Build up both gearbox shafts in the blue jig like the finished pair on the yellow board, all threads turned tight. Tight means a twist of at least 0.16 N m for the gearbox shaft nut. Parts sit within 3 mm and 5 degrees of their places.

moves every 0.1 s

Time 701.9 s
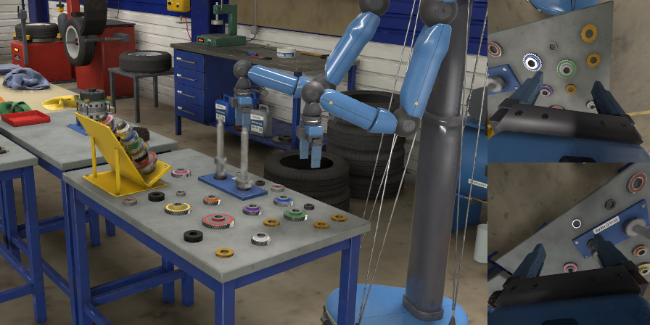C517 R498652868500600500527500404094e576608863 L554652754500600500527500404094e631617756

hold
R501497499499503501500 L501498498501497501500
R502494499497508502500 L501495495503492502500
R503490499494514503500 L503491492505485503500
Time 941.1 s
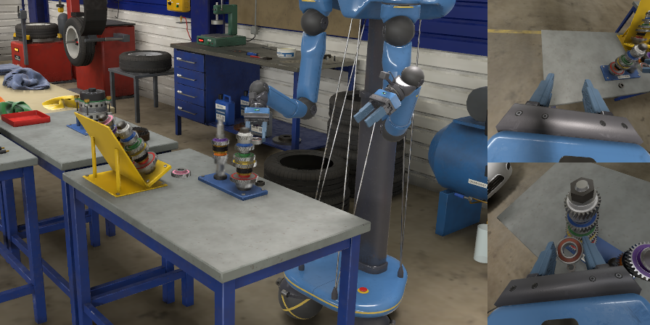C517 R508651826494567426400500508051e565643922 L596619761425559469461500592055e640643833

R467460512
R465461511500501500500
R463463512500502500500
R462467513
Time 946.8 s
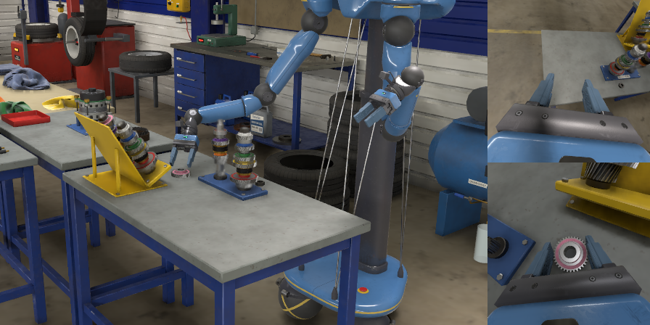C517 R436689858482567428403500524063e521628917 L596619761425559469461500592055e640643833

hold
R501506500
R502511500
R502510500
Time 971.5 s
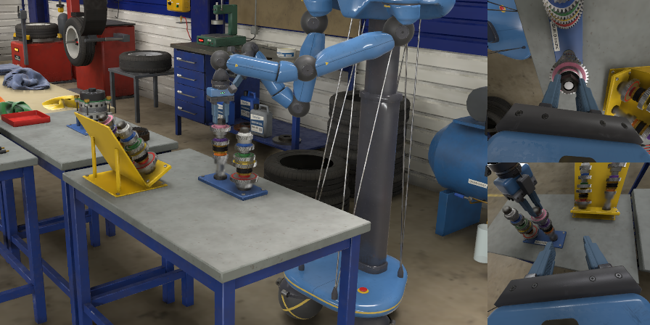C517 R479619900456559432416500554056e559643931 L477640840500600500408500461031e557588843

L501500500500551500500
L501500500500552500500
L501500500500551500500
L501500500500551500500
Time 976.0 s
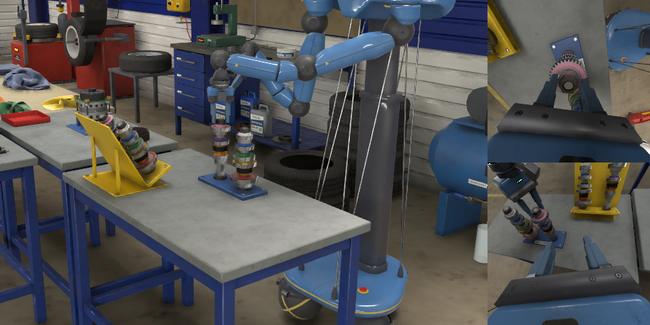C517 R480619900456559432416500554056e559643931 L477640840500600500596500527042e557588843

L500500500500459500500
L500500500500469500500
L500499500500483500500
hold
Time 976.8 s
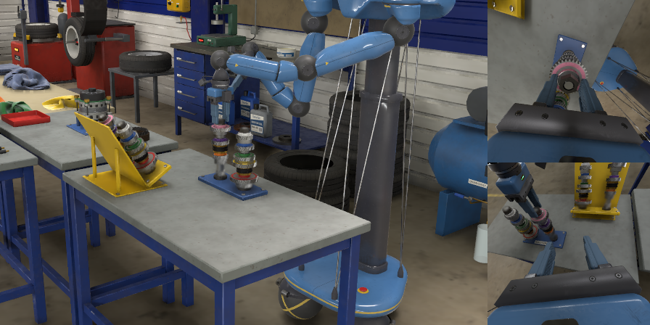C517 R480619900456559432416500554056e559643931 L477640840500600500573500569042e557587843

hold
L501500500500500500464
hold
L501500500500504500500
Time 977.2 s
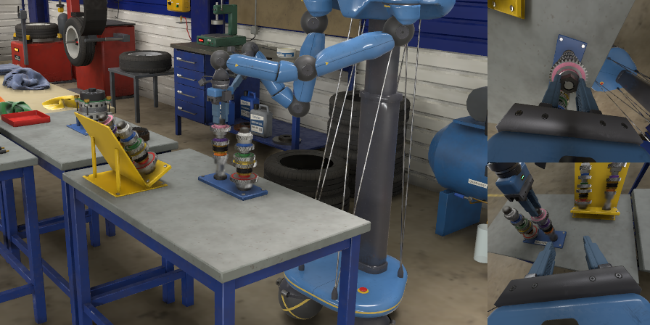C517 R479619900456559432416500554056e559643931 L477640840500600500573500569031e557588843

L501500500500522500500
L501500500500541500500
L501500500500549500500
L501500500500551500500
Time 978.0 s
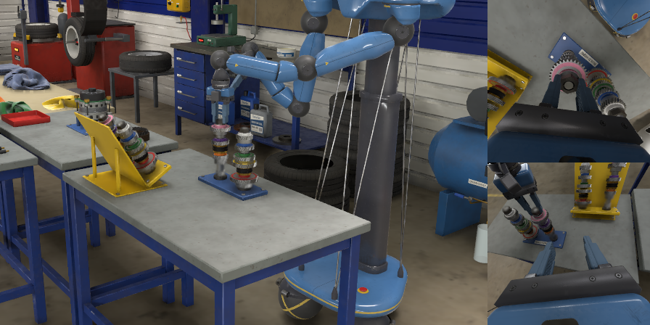C517 R479619900456559432416500554056e559643931 L477640840500600500591500458031e557588843

L501500500500551500500
L501500500500551500500
L501500500500551500500
L501500500500551500500
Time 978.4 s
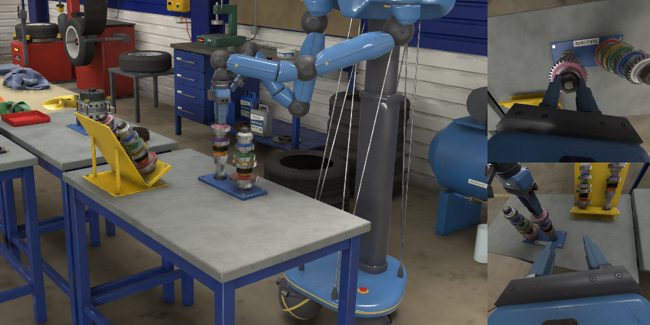C517 R479619900456559432416500554056e559643931 L477640840500600500527500404031e557588843

L501500500500551500500
L501500500500551500500
L501500500500551500500
L501500500500551500500
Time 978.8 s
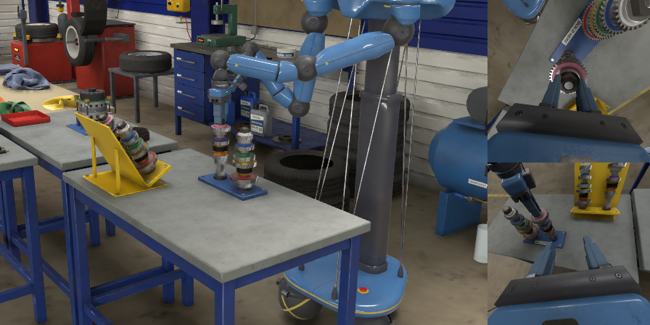C517 R479619900456559432416500554056e559643931 L477640840500600500461500408031e557588843

L501500500500551500500
L501500500500551500500
L501500500500552500500
L501500500500551500500
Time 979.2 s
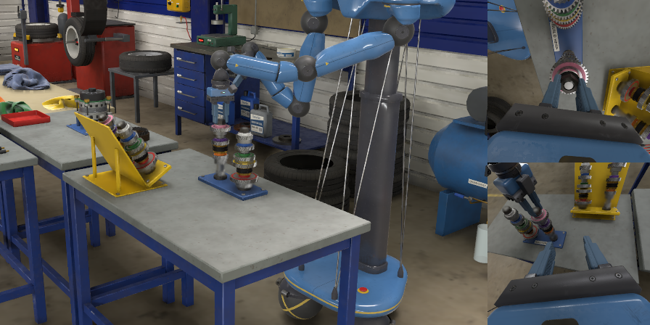C517 R479619900456559432416500554056e559643931 L477640840500600500404500471031e557588843

L501500500500551500500
L501500500500551500500
L501500500500551500500
L501500500500551500500
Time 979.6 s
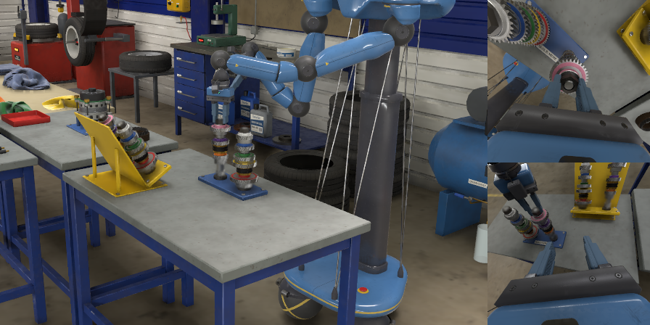C517 R479619900456559432416500554056e559643931 L477640840500600500411500546031e557588843

L501500500500551500500
L501500500500550500500
L501500500500542500500
L501500500500531500500
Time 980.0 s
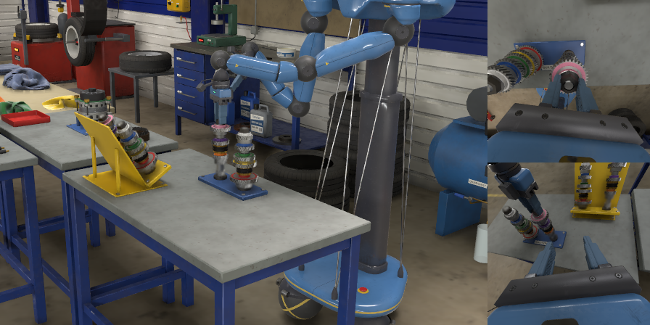C517 R479619900456559432416500554056e559643931 L477640840500600500457500590031e557588843

L501500500500517500500
hold
hold
L501500500500500500511
hold
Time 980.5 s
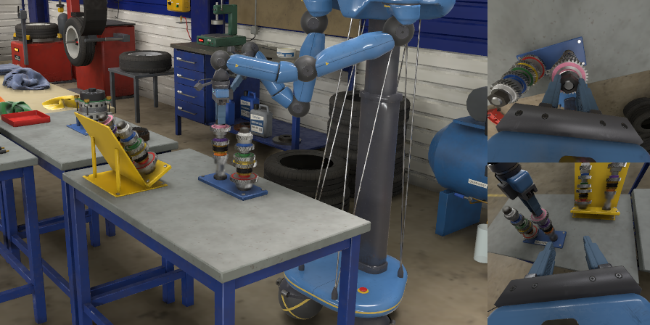C517 R479619900456559432416500554056e559643931 L477640840500600500478500597031e557588843

hold
hold
hold
hold
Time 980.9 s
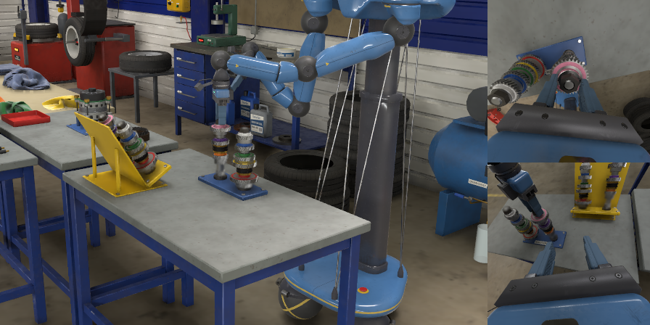C517 R480619900456559432416500554056e559643931 L477640840500600500477500597042e557588843

L499499500500496500500
L499499500500478500500
L500500500500459500500
L501500500500451500500
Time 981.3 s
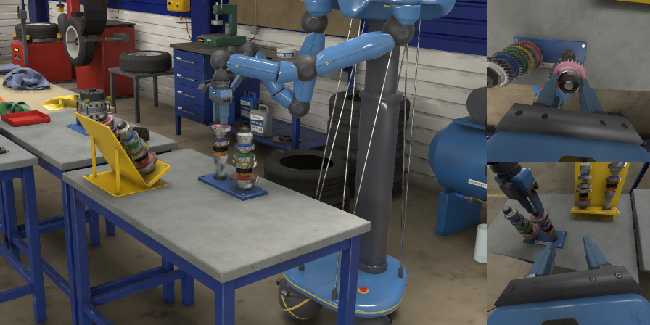C517 R479619900456559432416500554056e559643931 L477640840500600500440500580042e557588843

L500499500500450500500
L500499500500449500500
L500500500500449500500
L500500500500449500500
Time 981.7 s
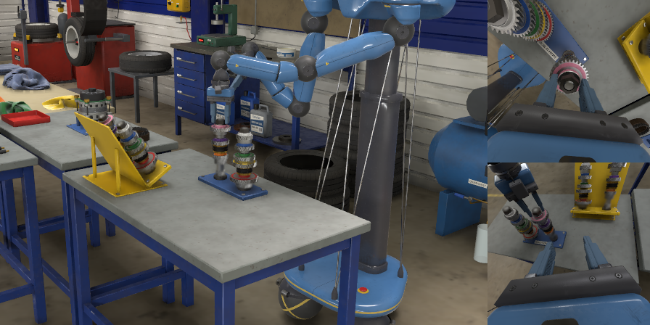C517 R480619900456559432416500554056e559643931 L477640840500600500401500516042e557588843

L500499500500449500500
L501499500500449500500
L501500501500449500500
L500500501500449500500
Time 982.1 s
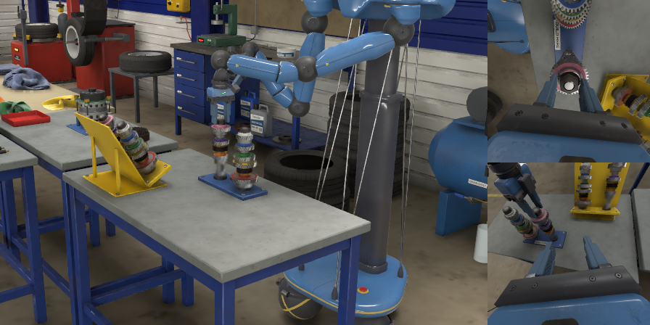C517 R480619900456559432416500554056e559643931 L477640840499600500418500442042e557588843

L500499500500449500500
L500499500500449500500
L501500500500449500500
L501500500500449500500
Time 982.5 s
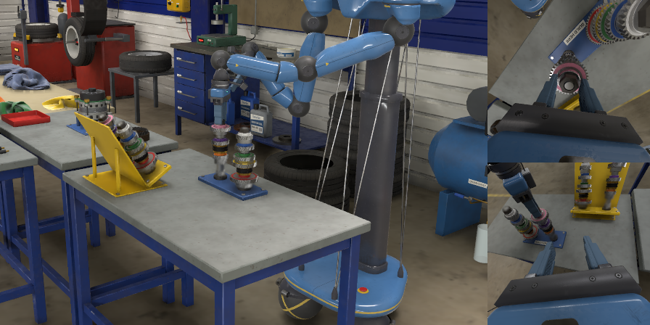C517 R479619900456559432416500554056e559643931 L477640840500600500482500402042e557588843

L500500500501449500500
L500499500501449500500
L500499499500449500500
L500500500500449500500
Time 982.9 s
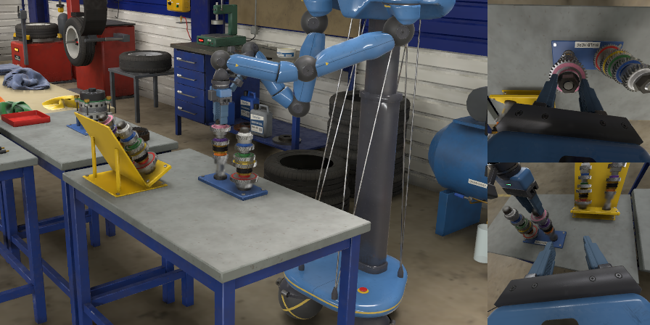C517 R480619900456559432416500554056e559643931 L477640840500600500548500412042e557588843

L500500500500449500500
L501499500500449500500
L500499500500449500500
L500500500500449500500
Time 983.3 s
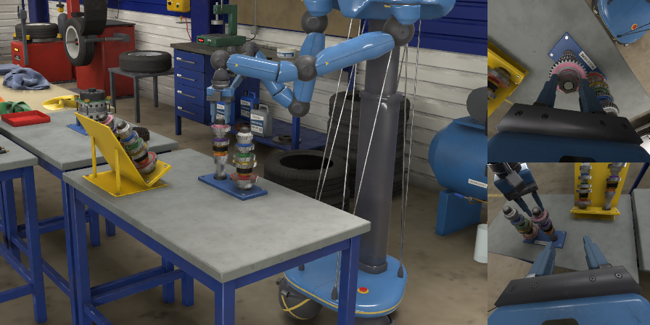C517 R480619900456559432416500554056e559643931 L477640840500600500598500480042e557588843

L500500500500449500500
L501500500500449500500
L500499500500451500500
L500499500500459500500
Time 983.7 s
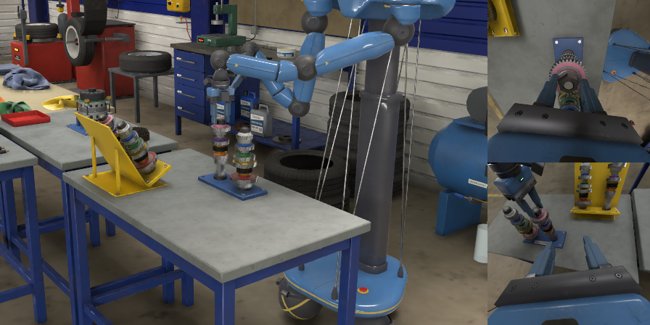C517 R480619900456559432416500554056e559643931 L477640840500600500586500551042e557587843

L500499500500469501500
L501500500500483500500
L501500500500494500500
hold
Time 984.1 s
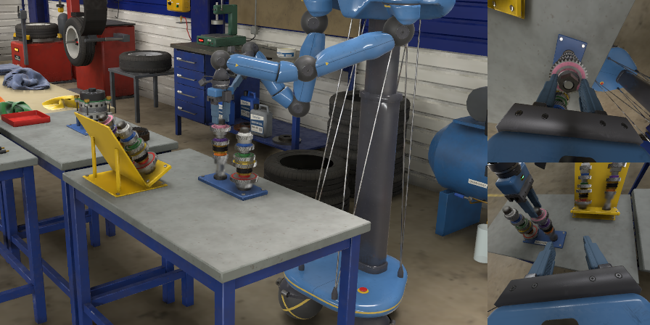C517 R480619900456559432416500554056e559643931 L477640840500600500572500569042e557588843

L500500500500500500460
L500500500500501500460
L500499500500501500460
L500499500500500500500
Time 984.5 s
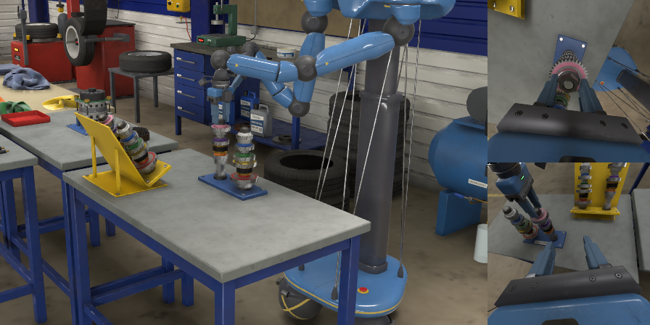C517 R480619900456559432416500554056e559643931 L477640840500600500573500568034e557588843

hold
L500500501500500500490
L500500501500504500490
L500500501500521500490
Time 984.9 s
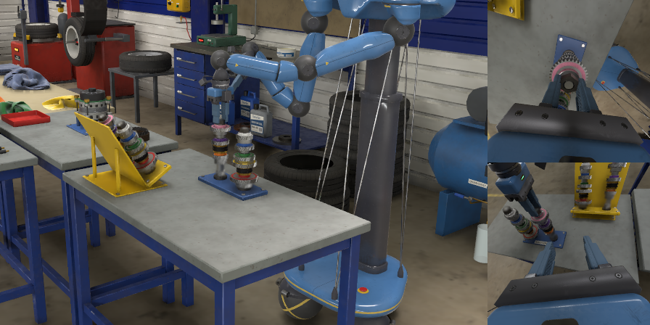C517 R480618900456559432416500554056e559643931 L477640840500600500577500564031e557588843

L500500500500540500500
L501500500500550500500
L501500501500551500500
L501500501500551500500
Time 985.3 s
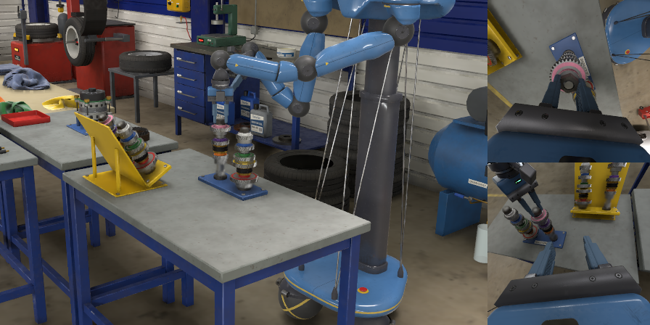C517 R479619900456559432416500554056e559643931 L477640840500600500600500506031e557588843

L501500501500551500500
L501500501500551500500
L501500501500551500500
L501500501500551500500
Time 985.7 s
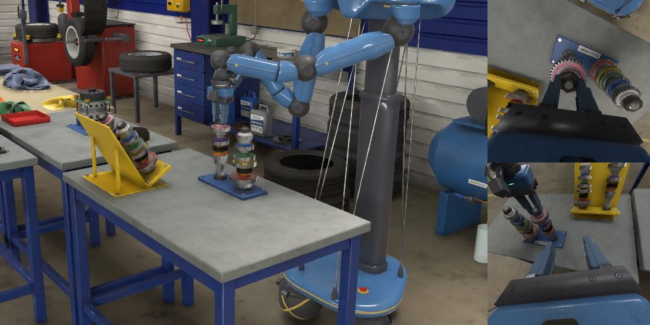C517 R479619900456559432416500554056e559643931 L477640840500600500569500427031e557588843

L501500501500551500500
L501500501500552500500
L501500500500551500500
L501500500500551500500
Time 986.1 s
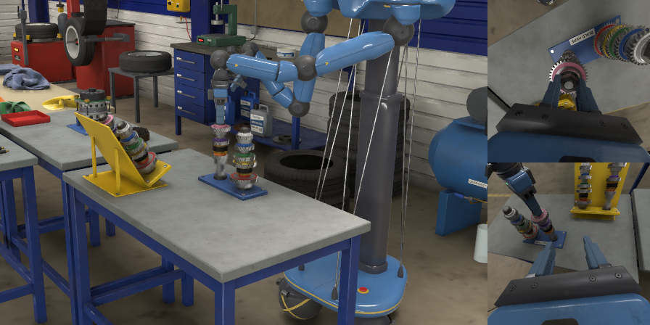C517 R479619900456559432416500554056e559643931 L477640840500600500498500400031e557588843

L501500500500551500500
L501500500500551500500
L501500500500551500500
L501500500500551500500
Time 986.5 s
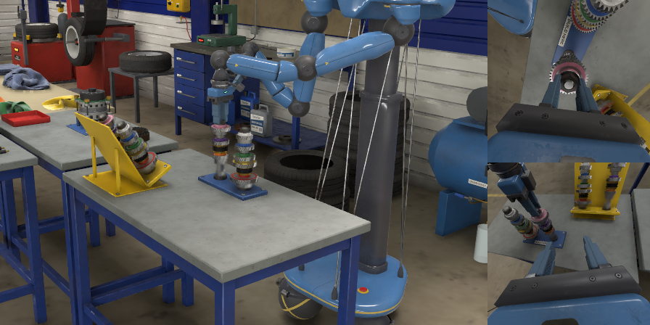C517 R479619900456559432416500554056e559643931 L477640840500600500429500429031e557588843

L501500500500551500500
L501500500500551500500
L501500500500552500500
L501500500500552500500
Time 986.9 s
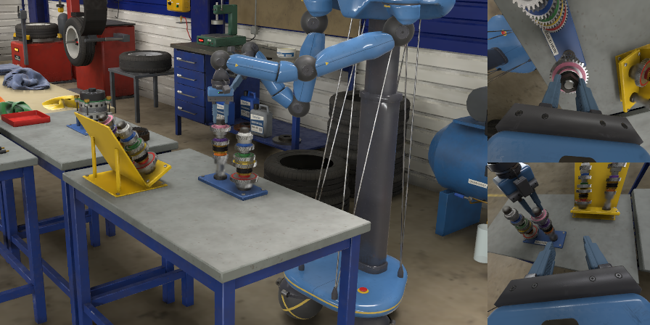C517 R479619900456559432416500554056e559643931 L477640840500600500400500500031e557588843

L501500500500551500500
L501500499500551500500
L501500499500551500500
L501500500500551500500
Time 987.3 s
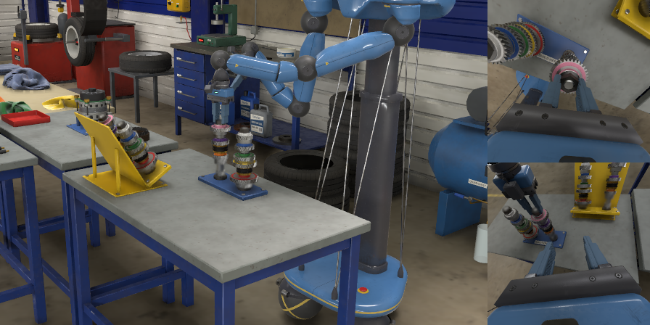C517 R479619900456559432416500554056e559643931 L477640840500600500422500562031e557588843

L500500500500549500500
L500500500500541500500
L500500500500531500500
L500500500500517500500
